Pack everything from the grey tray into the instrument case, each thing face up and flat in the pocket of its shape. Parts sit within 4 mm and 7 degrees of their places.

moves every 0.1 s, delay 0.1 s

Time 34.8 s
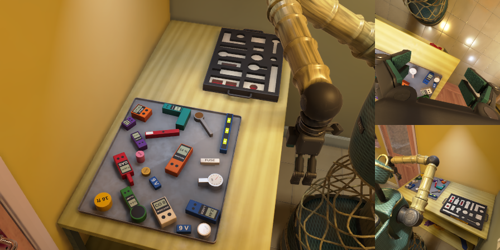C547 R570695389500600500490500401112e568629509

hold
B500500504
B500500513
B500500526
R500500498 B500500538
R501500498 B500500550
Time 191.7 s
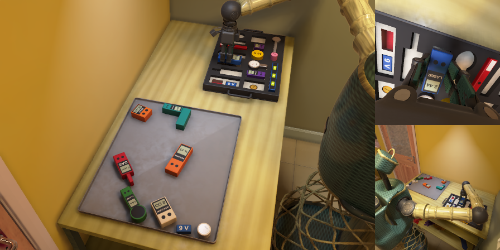C547 R542757594500600500524500597043e657674618

R499505499
R500505499
R501504499
R501504499
R500505499
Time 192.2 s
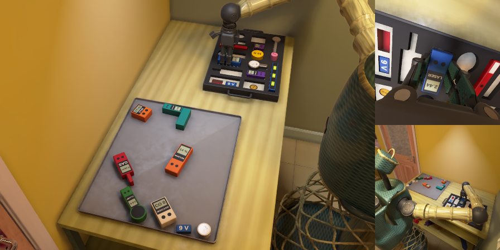C547 R542760594500600500524500597043e657675618

R500505500
R500504500
R500503499
hold
hold
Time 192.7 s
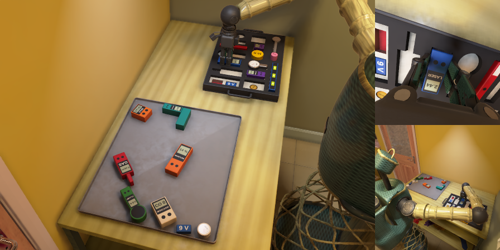C547 R542762594501600500524500597044e656676618

hold
R500499500500500500510
R500499499500500500506
hold
R500500499
R500496500
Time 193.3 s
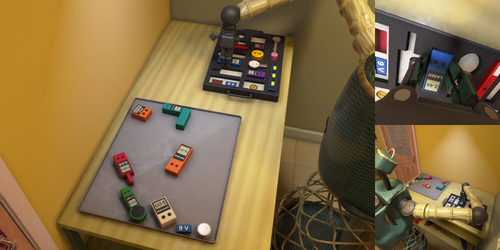C547 R542762593500600500524500597050e656676618

R500490500
R494481495e496496499
R485475486e486493498
R474476476500501500524
R465483469
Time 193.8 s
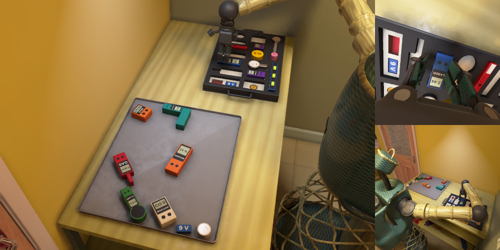C547 R538754590500600500524500597050e654674617

R459489464500502499500
R457494463500504500500
R458497463500504500500
R459498464500504501500
R459499464500504501500e453496483
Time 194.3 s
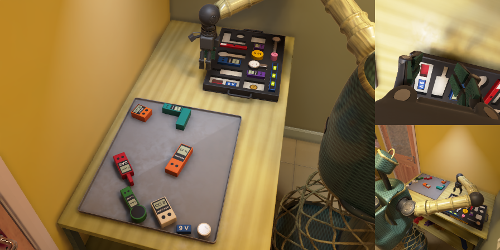C547 R516750571501600500529500596074e629666611

R458500464500504500500e453498481
R458500464500503500500e453498479
R458499463500503501500
R459499463500504501500
R458499464500504501500
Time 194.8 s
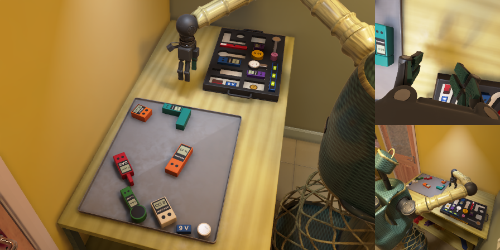C547 R494750551501600500536500593074e603664600

R458500464500504501500
R459500464500504501500
R459500464500504501500
R459500464500504501500
R459502464500503501500
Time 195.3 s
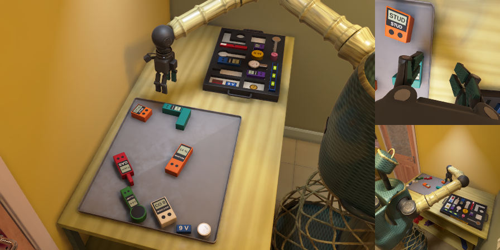C547 R471750532501600500543500590074e579663583

R459505465500503501500
R462507468500503501500
R467509472
R474512478500501501500
R482515485
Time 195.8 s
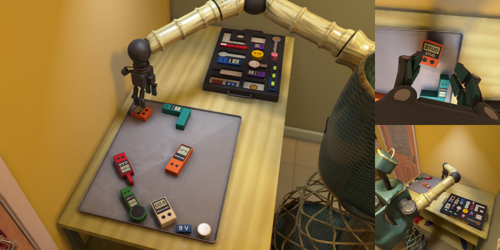C547 R451753514501600499547500588074e560668563

R490516492
R496512498
R500506501
hold
hold
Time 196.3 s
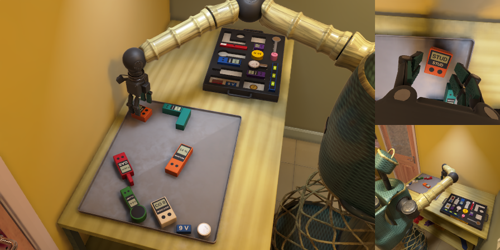C547 R447759511500600499547500588074e555673557

R500500500
hold
hold
hold
R500501500
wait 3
R500503500501500500500e499505500
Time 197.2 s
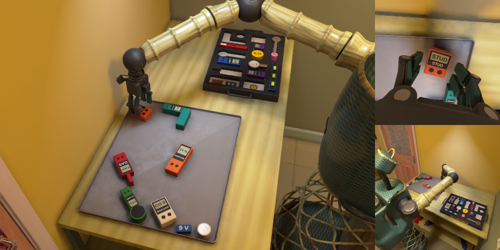C547 R447760511500600499547500588074e555673557

R500507500
R501512500
R500512500
R500512500
R500510500
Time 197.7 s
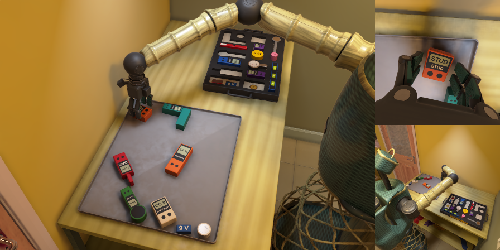C547 R447765511500600500547500588074e555676557

R500507500
R500503500
R500501499
R500500499500500500481
hold
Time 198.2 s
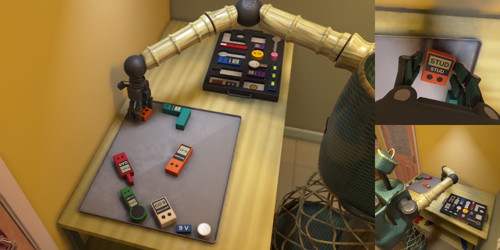C547 R447767511500600500547500588074e554678557

hold
hold
R501499500
R501493500500500500495
R501484501
R504470503
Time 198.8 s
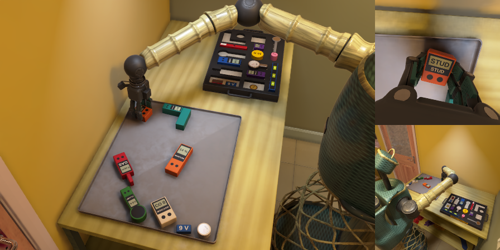C547 R448766511500600500547500588058e554677557

R509461508
R520461519
R531470528
R537480534500499499500
R540486536500498499500
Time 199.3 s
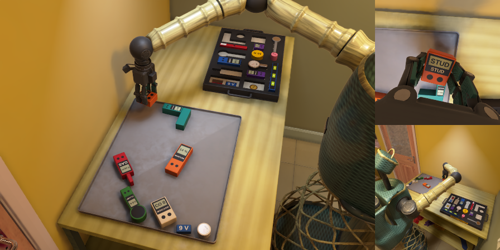C547 R456749519500600501547500588058e563666567

R541493537500497499500
R541496538499497499500
R541499538499498499500
R541500538500498499500
R542500538500497499500
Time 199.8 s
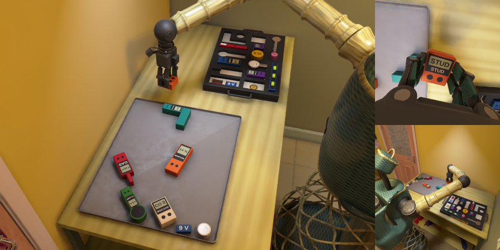C547 R477745539500600500543500590058e585661587

R541500538e544504530
R541500538500498500500
R541501538500497500500
R541500538500497499500
R541499537500498499500
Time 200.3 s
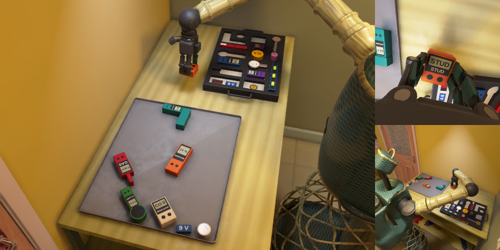C547 R499746560499600500539500592058e609662603

R541500537500498499500
R542500538500498499500
R541499538500498499500e549511516
R541500537501498500500e549513514
R541500537501497500500e548512511
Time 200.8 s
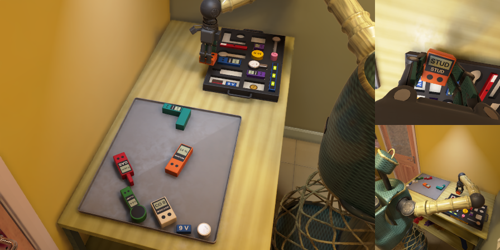C547 R522745581500600499535501594058e635666613

R540499537500497499500e548513509
R540499537500498499500
R541499537500498499500
R541499537500498500500
R541499537500498500500
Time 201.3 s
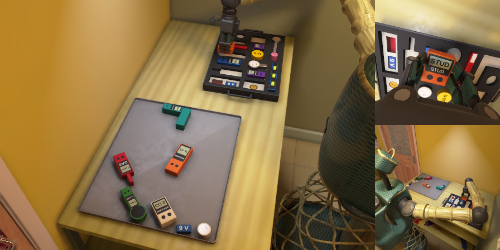C547 R544746601500600499531501595058e662673618

R540500537500498499500
R540500537501497499500
R540500537501497499500
R541501537
R540503537500498500500
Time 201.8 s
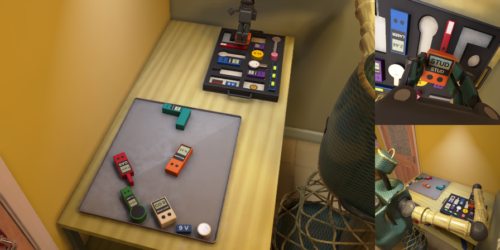C547 R566746622500600499526501597058e686683617

R539506535
R535510531
R528513526501499499500
R519516517
R510517509
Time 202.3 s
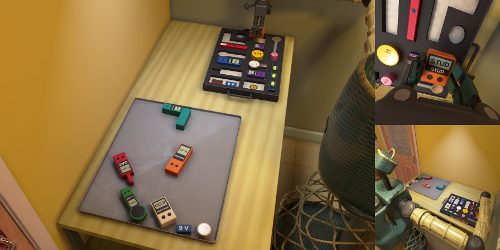C547 R585751640500600499524501597058e702692614

R504513502
R500507498
hold
hold
hold
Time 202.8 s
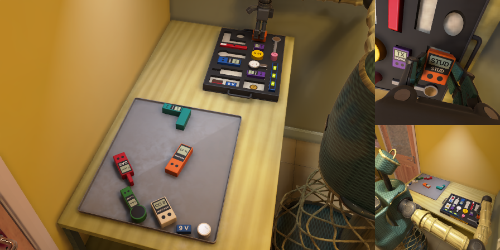C547 R589757643500600499523501597058e704694613

hold
R499499497
hold
R499500498
R499500497
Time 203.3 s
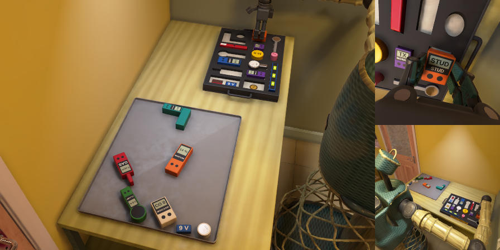C547 R588757642500600500523500597058e704694613

R499501498
hold
hold
hold
R501503501
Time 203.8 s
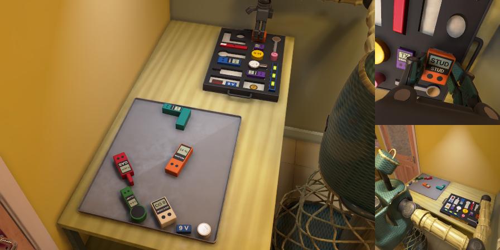C547 R588757642500600500523500597058e704694613

R501505502500501499500
R501506502
R500506502
R501505501
R501505500
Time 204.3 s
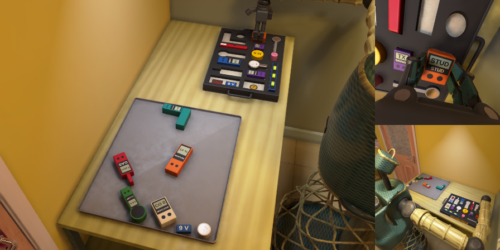C547 R588759642501600500524500597058e703694613

R500505500
R500505500
hold
R500499499
hold
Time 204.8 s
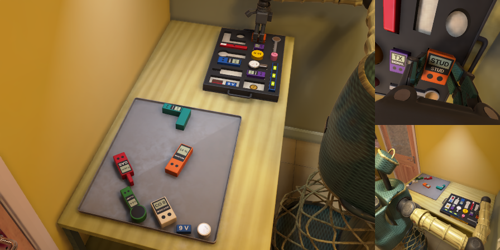C547 R588761642501600500524500597058e704694613

hold
hold
hold
hold
R500499499500500500510
R500499499500500500506
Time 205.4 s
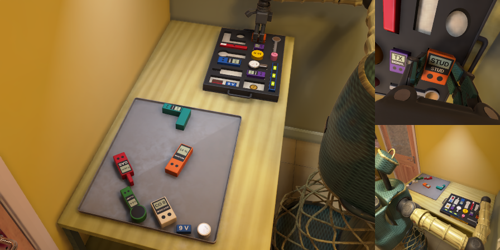C547 R588761642501600499524500597058e703694613

hold
hold
hold
R500495499
R500488498
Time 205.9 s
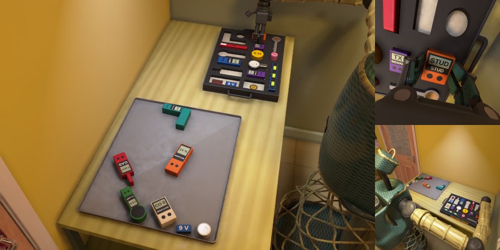C547 R588761643501600499524500597064e703694613

R495480489
R490475477500499500503
R483479464500496500500
R479487454500492499500
R476493448500489499500
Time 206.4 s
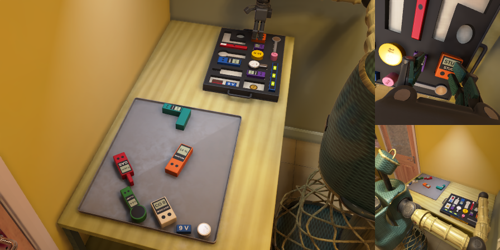C547 R583752632501600499520501598067e702692614

R475496446500487500500
R476498446500485500500
R476500447499485500500
R476501449499485500500
R477502450499485500500
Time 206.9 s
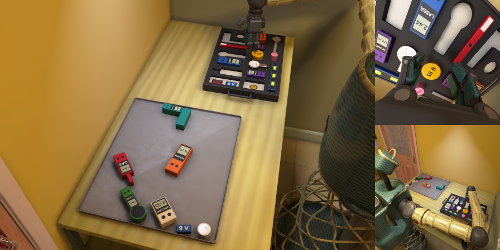C547 R571750604502600500495500600067e690684616

R478502451499485500500
R478502453499486500500e468487503
R478503453498486501500
R477502451498485501500
R476499448499485500500
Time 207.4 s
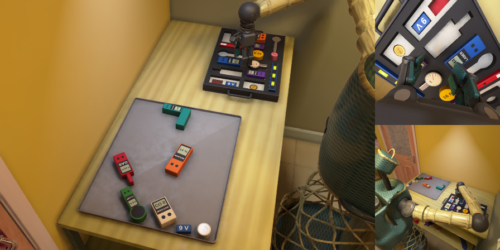C547 R559750577502600500468500595067e671675618

R476499447500485500500
R476500448500485500500e451485494
R477501450499485500500e452488493
R477501450499486500500
R476500448499485501500
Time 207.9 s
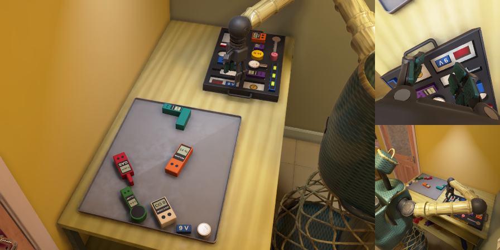C547 R546750549502600501443501582067e645666615

R476499448499485501500
R477499449499486500500e449491482
R477500450499486500500e449494480
R476501449499485500500e449493477
R476500449499485501500e450494474
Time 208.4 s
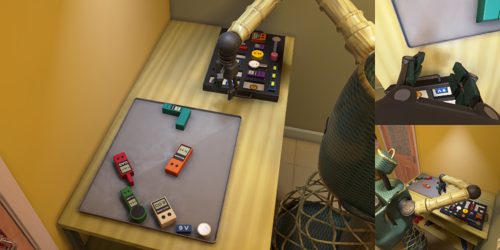C547 R534750522502600500423501564067e616660605

R477500448499485501500e451496472
R477500450500486501500e453498471
R476500450500486500500
R477500449499485500500
R477499448499485501500
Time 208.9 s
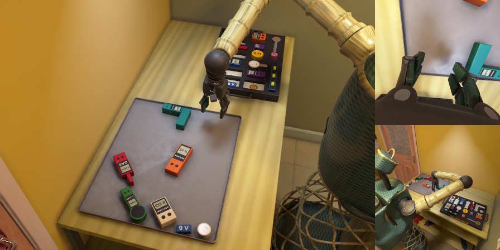C547 R521750494502600501409502540067e589657589

R477499449499486501500
R477500450499486501500e462505464
R477501450499485501500e463507462
R477500449500485501500e465505460
R477500449500485500500e467505458
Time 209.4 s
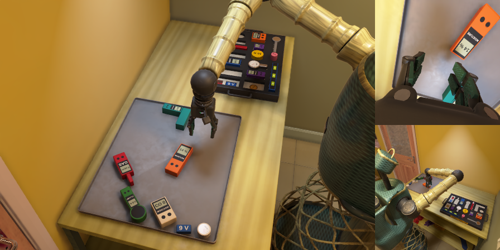C547 R509750467501600500401501513067e568658569

R477500450500486500500e469508458
R477500450499486501500
R477500449499486501500
R477500449499485501500
R477499450500485501500
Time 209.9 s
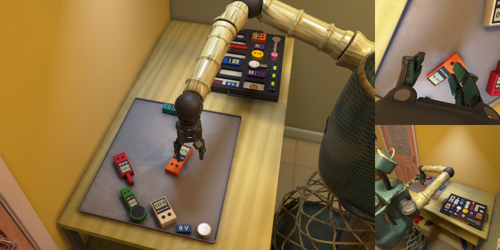C547 R497751439502600500401502486067e551662544

R477500450500486501500
R477502450499486501500
R477503450499486501500
R477504452500487501500
R479507456500490501500
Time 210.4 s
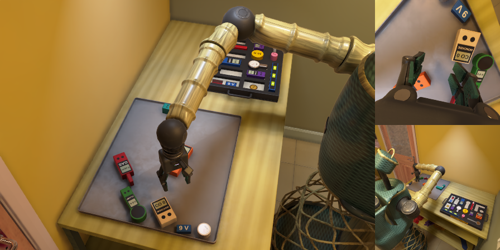C547 R485751411502600500408501460067e540668518

R482510461499494501500
R486513471499497501500
R490516481
R494515490
R497511497
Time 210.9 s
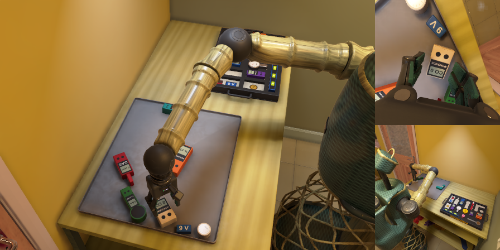C547 R477758395501600500412501453067e536675497

R500506500
hold
hold
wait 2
R500499501
R501499502
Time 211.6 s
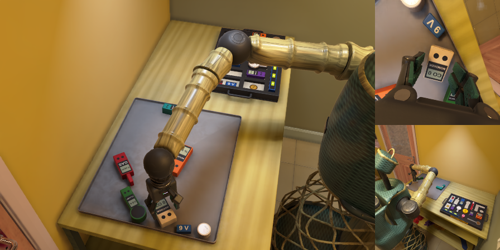C547 R477760394501600500412500453067e535677496

R501500502
hold
R500500500
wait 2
R499503500
R498506500
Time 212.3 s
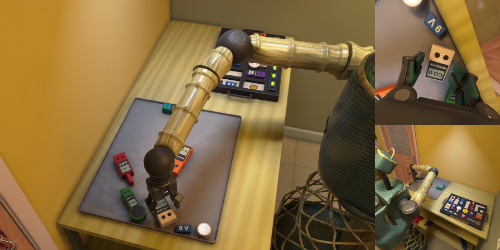C547 R477760395501600500412500453067e535677497

R498510499
R499511500501501500500
R500511500
R500509500
R500506500
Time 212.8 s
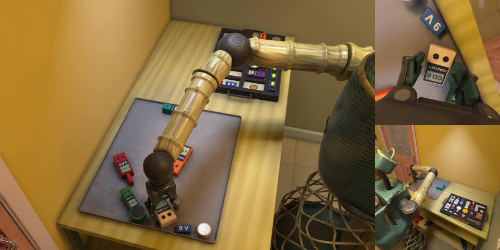C547 R476765395501600501411501454067e535680496

R500503500
R500501500
R500500500500500501486
hold
hold
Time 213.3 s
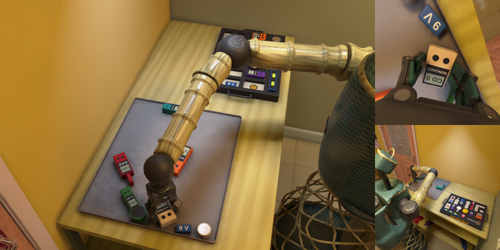C547 R476767395500600500411501454062e535681495

R500500500
R500499500
R500494500500500500495
R500485501
R503471505
R507461511
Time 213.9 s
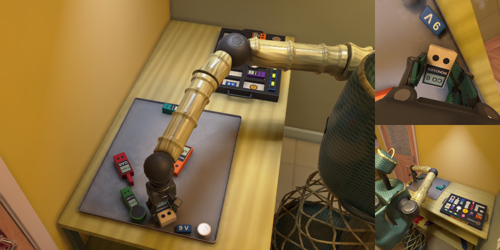C547 R476764395500600500411500454056e535679496

R515461523500498499500
R522469535500497499500
R527479544500495499500
R529486547500493499500
R529493548500492499500
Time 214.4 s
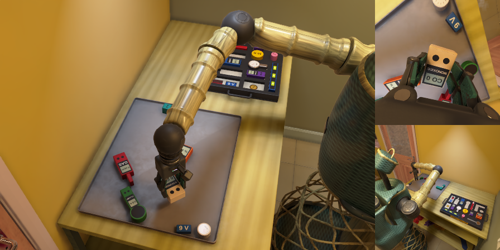C547 R485747409500600500414500450056e539667514

R529497549500492499500
R530499549500492499500
R530499549500491499500
R530500549501491499500
R530500549501491499500
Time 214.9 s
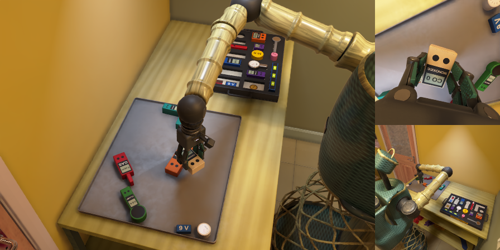C547 R500745435500600499422499437056e550663543

R530500549501492499500
R530500549500492499500e531502546
R530501548500491499500e533505546
R530501549501491499500e536503545
R530500549501492499500e539502544
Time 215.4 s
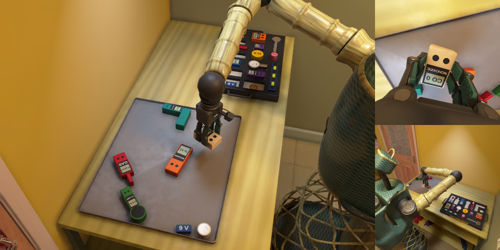C547 R516745461500600499433499425056e566662568

R530500549501492499500
R530500549500491499500
R530500548500491499500
R530500548501492499500
R530501548501492499500e551508535
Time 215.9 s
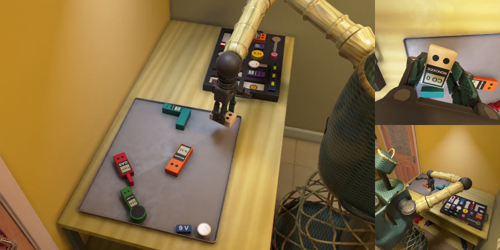C547 R532745488500600499446500416056e589664591

R530501549500491500500e556512534
R530500550500491500500e559510531
R530499549501492499500e560508528
R530500548501492499500e561510524
R530502548501491499500e562514521
